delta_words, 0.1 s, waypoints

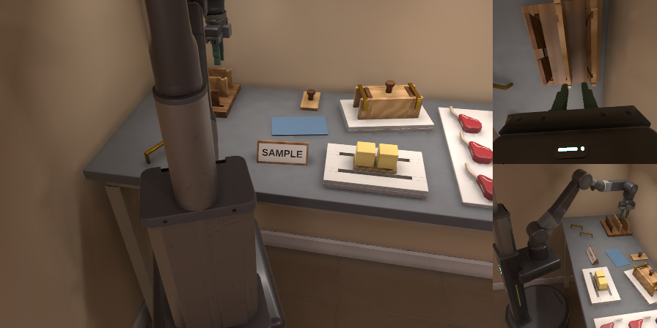R -113 554 1238, 0 100 0, 23 0 97, 26. Base. Camera 704, -3 63 78, 100 4 0

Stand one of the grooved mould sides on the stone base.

R left 51 down 11 away 53 tipaway 0 B500500500
